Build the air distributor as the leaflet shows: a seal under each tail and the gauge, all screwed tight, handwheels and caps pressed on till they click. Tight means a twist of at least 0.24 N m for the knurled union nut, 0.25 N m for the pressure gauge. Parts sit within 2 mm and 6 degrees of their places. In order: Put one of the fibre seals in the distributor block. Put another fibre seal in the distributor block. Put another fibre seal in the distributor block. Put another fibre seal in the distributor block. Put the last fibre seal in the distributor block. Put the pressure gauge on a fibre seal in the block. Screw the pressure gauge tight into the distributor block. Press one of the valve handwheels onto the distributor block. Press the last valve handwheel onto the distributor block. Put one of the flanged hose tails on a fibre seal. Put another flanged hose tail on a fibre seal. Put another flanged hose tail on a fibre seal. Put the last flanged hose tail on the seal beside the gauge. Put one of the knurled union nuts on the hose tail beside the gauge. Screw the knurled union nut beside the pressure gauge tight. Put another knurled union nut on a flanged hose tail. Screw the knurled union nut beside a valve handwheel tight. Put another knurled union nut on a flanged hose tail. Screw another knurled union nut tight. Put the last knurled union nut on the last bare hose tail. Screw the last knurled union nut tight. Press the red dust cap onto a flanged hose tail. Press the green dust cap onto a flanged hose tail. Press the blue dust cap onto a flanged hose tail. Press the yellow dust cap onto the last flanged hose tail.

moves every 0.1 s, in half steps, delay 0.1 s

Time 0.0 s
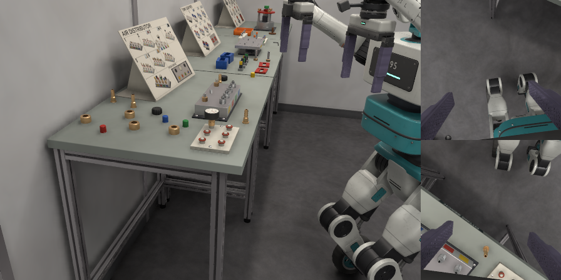C526 R570581577500600500527500404128e587547641 L603582506500600500473500596128e636549448

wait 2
R500502500e499498502 L500502500e501498498
Re498492506 Le499494496
Re498488508 Le500490494
Re495486509 Le500486492
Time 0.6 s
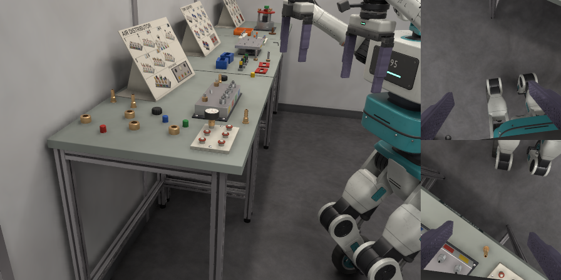C526 R570581577500600500527500404128e587546642 L603582507500600500473500596128e636549448

Re495484509 Le500484492
Re497482510 Le499482489
Re497480512 Le499482489
Re497478512 Le499480489
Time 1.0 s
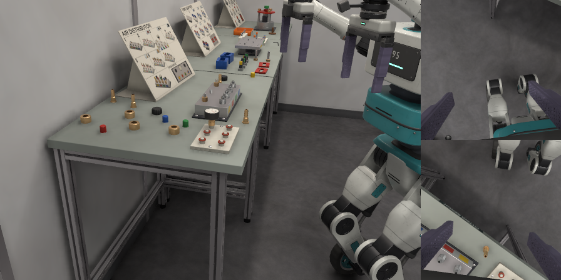C526 R570581577500600500527500404128e586543644 L603583506500600500473500596128e636545446

Re495478509 Le501480490
Re497478510 Le500480492
Re497480510 Le500480492
Re496480507 Le500480492
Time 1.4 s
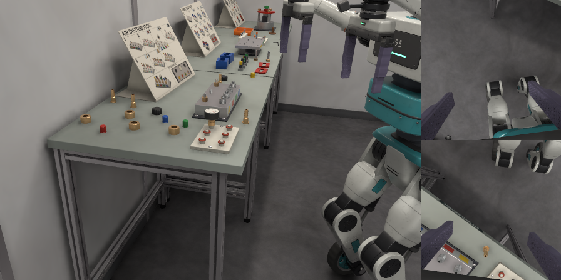C526 R570581577500600500527500404128e585538646 L603583506500600500473500596128e636541444

Re498480508 Le500482494
Re498482506 L500500500e500484494
R500498500e498486506 L500498500e499486496
Re499488504 Le499490498
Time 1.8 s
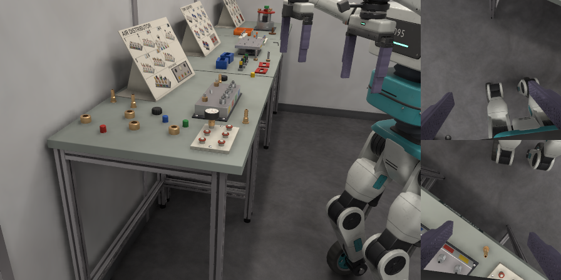C526 R570581577500600500527500404128e584534647 L603582506500600500473500596128e636537442

hold
hold
hold
hold
hold
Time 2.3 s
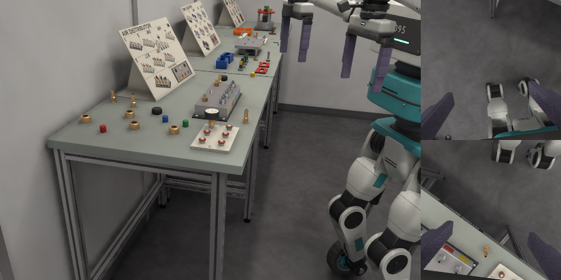C526 R570581577500600500527500404128e584532648 L603583506500600500473500596128e635535442

B500500495
B500500488
B500500486
B501500492
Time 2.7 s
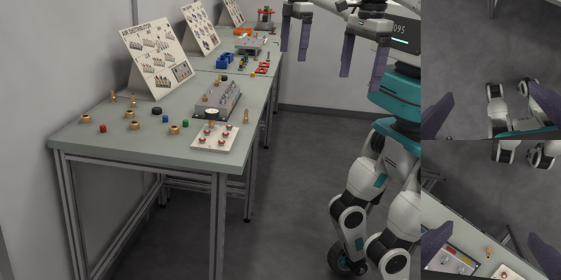C526 R571581579500600500525500403128e586532649 L602582508500600500475500597128e633535442

B508500498
B519500498
B531500495
B541500493
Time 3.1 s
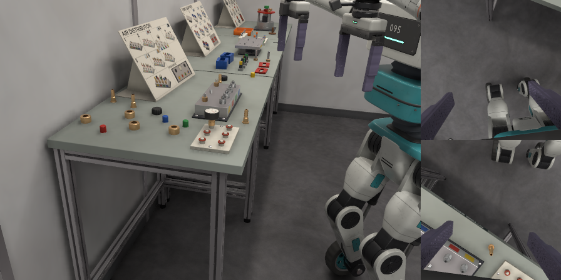C526 R566580579500600500524500403128e584532650 L597582508500600500476500597128e628535442

B549500492
B556499490
B561499489
B564499489
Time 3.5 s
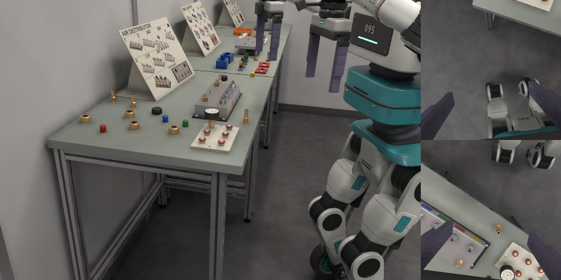C526 R544580577500600500521500402128e566532648 L573582505500600500479500598128e605535439

B564500489
B562500489
B558499490
B552499491
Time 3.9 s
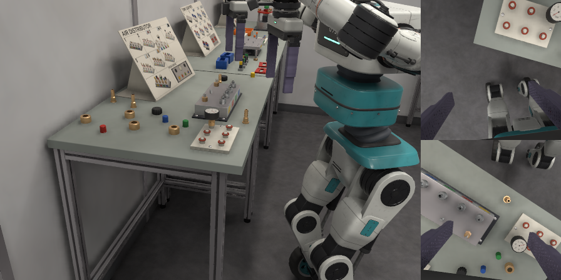C526 R517581575500600500518500402128e541532645 L543582502500600500482500598128e573535435

B544500493
B535500494
B524500496
B512500498
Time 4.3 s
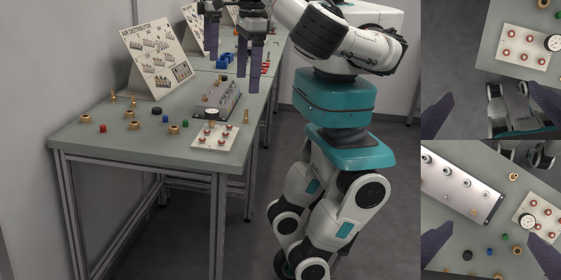C526 R500581574500600500516500401128e524532644 L524583501500600500485500599128e550535433

hold
hold
hold
hold
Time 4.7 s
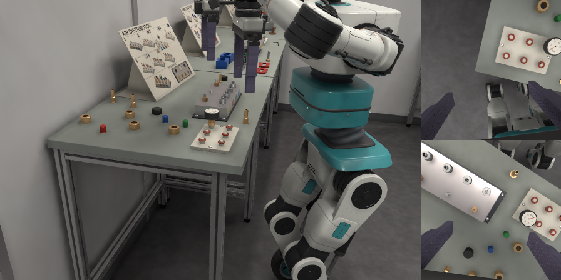C526 R499580574500600500515500401128e521532644 L523582501500600500485500599128e547535433

hold
hold
hold
R508514486500500500460 L506506479500500500460e520496481
R517532467500500500460 L514512454500500500460e542494460
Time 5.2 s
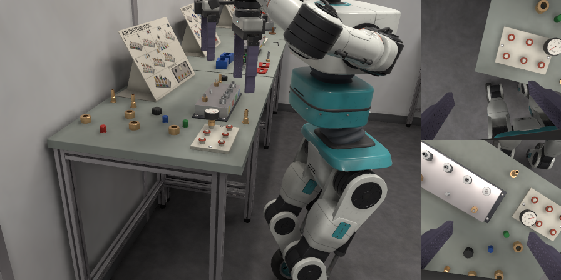C526 R498581574500600500515500401128e521532644 L523582501500600500485500599128e547535433

R529550448502502501460 L524516428500500500460e561508442
R539564434 L531520409
R540572428498502499460 L534524399500500500460
R540574428498502499460 L534524397500500500473
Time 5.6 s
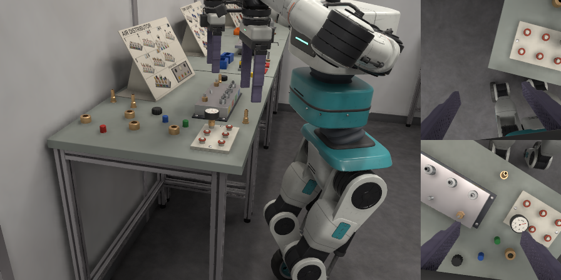C526 R504591564500600501514501401093e517534637 L528586486500600500485500599095e560538421

R540574430498504499462 L534524397
R539578432e473520441 L534524397
R532584442 L534524397
R527586455499502502500 L534524397
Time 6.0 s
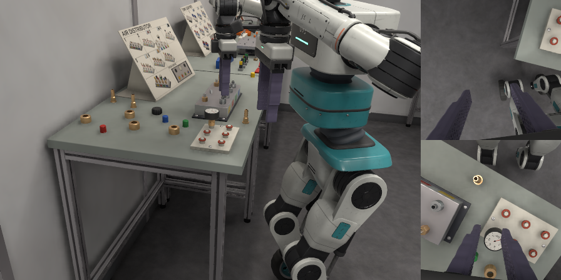C526 R514608549500600500512500401036e510539624 L536591464499600501485499599068e583547409

R516572473 L534524399
R506552487 L530522405
R501526496498500499500 L524518426
R500508500 L516512448
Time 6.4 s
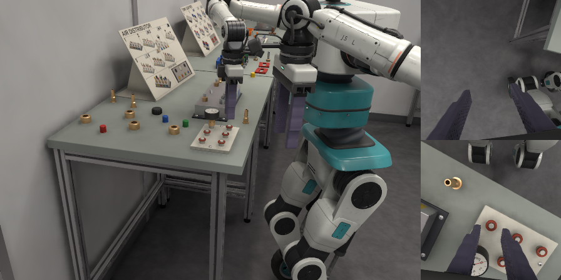C526 R518624542500600501511501401036e507546615 L544597442499600501485499599068e606553407

L507506475
hold
L500500500
hold
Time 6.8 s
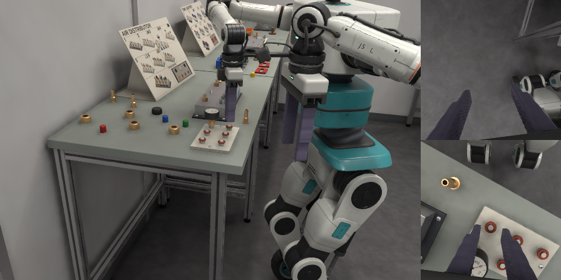C526 R518625542500600500511500401036e507546616 L546598435499600501485499599068e612554407

R500500500
R500508500
R499518502
R501526502
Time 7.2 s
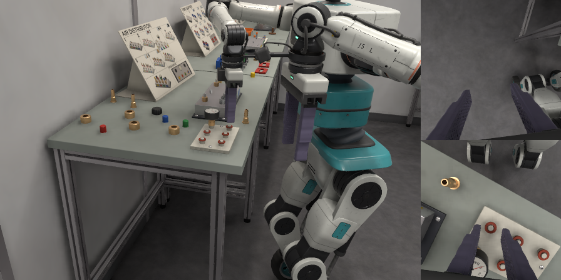C526 R518626542500600500511500401036e507547616 L546598435499600500485500599068e612554407

R502528501
R500524500
R500518500
R500510500
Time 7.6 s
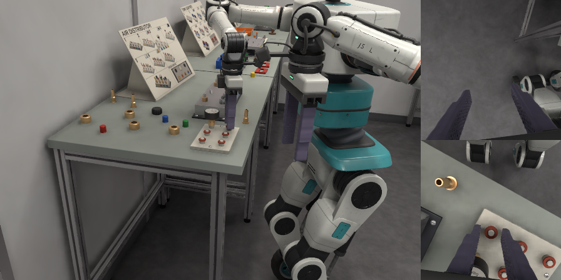C526 R518631542500600500511500401036e506550615 L546598435499600500485500599068e612554407

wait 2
R500498500500500500482
hold
R500500500
hold
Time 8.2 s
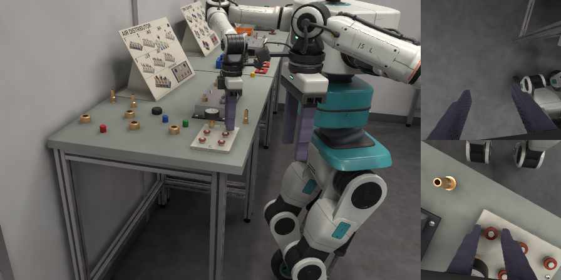C526 R518632542500600500511500401036e506551615 L546598435499600500485500599068e612554407

hold
hold
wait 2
R499480502
R499460510
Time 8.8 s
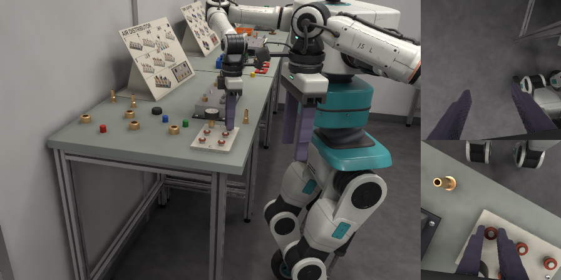C526 R518632542500600500511500401022e507550615 L546598435499600500485500599068e612554407

R496450538
R494446569
R492452589
R491460595501500498500e544480597
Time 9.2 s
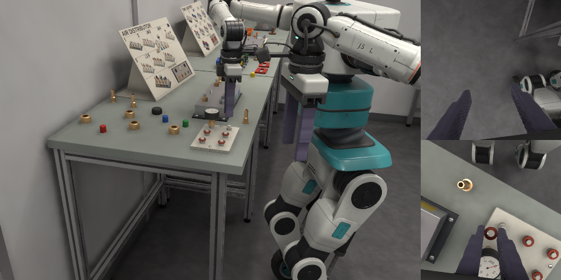C526 R516620553499600499511499401022e511545631 L546598435499600500485500599068e612554407

R490466597e552486597
R490470597e556496590
R492478589e556504577
R494488575e550508561 L500500500
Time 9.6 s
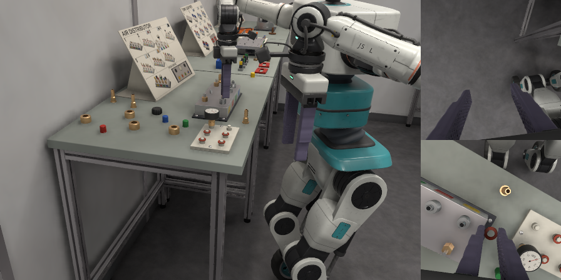C526 R514613574500600499511499401022e523543651 L546598435499600500485499599068e612554407

R494504546e530504533
R497514518e509504511
R499512504
hold
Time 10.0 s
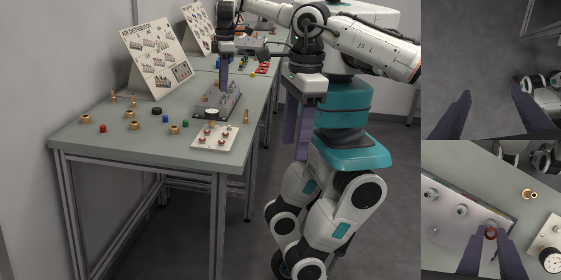C526 R513614582500600500511500401022e527544656 L546598435499600500485500599068e612554407

hold
hold
R500512500
R500522500
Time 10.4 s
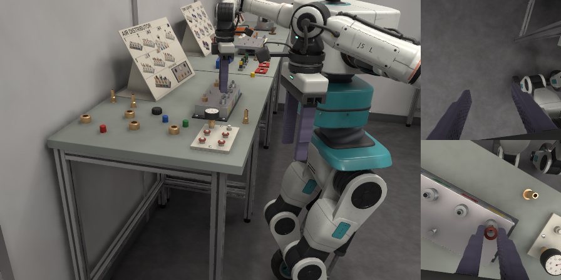C526 R513615582500600500511500401022e527545656 L546598435499600500485500599068e612554407

R500524500
R501520498
R501518498
R500516500
